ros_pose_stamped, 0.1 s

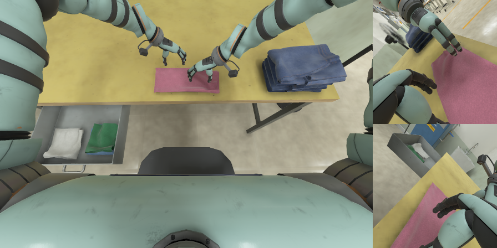R 486 -60 866, -1 4 -100, 10 99 4, 68, tips 13 -1 104, 18 79 105, 3 79 105. L 579 54 867, 1 -4 -100, -8 100 -4, 68, tips 13 1 104, 18 -80 105, 3 -79 105. Base. Head 0 63. Camera 129 0 1322, 32 0 -95, 0 -100 0
right_pose: {position: {x: 0.4861, y: -0.0597, z: 0.8661}, orientation: {x: -0.048, y: -0.999, z: -0.019, w: 0.004}}
right_gripper: {position: 0.0679}
right_thumb: {thumb_x: 0.0126, thumb_y: -0.0011, thumb_z: 0.1045}
right_index: {index_x: 0.0179, index_y: 0.0794, index_z: 0.1053}
right_middle: {middle_x: 0.0034, middle_y: 0.0793, middle_z: 0.1051}
left_pose: {position: {x: 0.5789, y: 0.0542, z: 0.8671}, orientation: {x: -0.039, y: 0.999, z: -0.022, w: 0.002}}
left_gripper: {position: 0.0683}
left_thumb: {thumb_x: 0.0125, thumb_y: 0.0013, thumb_z: 0.1041}
left_index: {index_x: 0.0180, index_y: -0.0797, index_z: 0.1052}
left_middle: {middle_x: 0.0034, middle_y: -0.0794, middle_z: 0.1053}
base: {forward: 0.0000, left: 0.0000, turn_left: 0.000}
head: {pan: -0.001, tilt: 1.100}

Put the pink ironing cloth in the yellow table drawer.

right_pose: {position: {x: 0.4864, y: -0.0331, z: 0.8565}, orientation: {x: -0.018, y: -1.000, z: -0.010, w: 0.000}}
right_thumb: {thumb_x: 0.0127, thumb_y: -0.0008, thumb_z: 0.1045}
right_index: {index_x: 0.0179, index_y: 0.0796, index_z: 0.1053}
right_middle: {middle_x: 0.0034, middle_y: 0.0795, middle_z: 0.1051}
left_pose: {position: {x: 0.5834, y: 0.0281, z: 0.8574}, orientation: {x: -0.013, y: 1.000, z: -0.013, w: 0.001}}
left_gripper: {position: 0.0681}
left_thumb: {thumb_x: 0.0127, thumb_y: 0.0010, thumb_z: 0.1040}
left_index: {index_x: 0.0180, index_y: -0.0799, index_z: 0.1052}
left_middle: {middle_x: 0.0034, middle_y: -0.0799, middle_z: 0.1053}
base: {forward: 0.0002, left: -0.0001, turn_left: 0.000}
head: {pan: -0.002, tilt: 1.099}
